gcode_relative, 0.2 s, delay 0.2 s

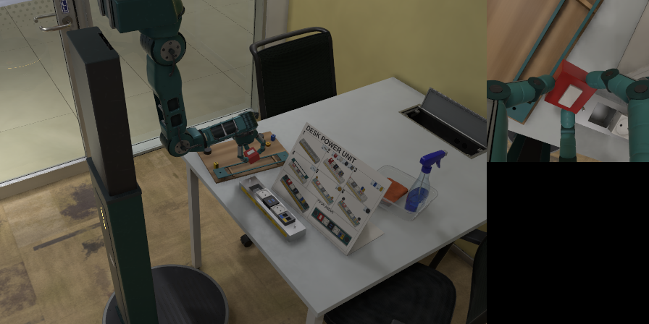R 434 96 128, 31 7 -95, 2 -100 -7, 43, tips 0 -25 150, 28 16 152, -28 16 152. Base. Camera -359 -1269 1323, 38 69 -62, 88 -47 2

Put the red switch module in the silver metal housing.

G91 G1 X-13.3 Y-38.4 Z1.8 A-1.8 B6.9 C0.7 S27.8
M100 (index) 0.0 1.0 0.0
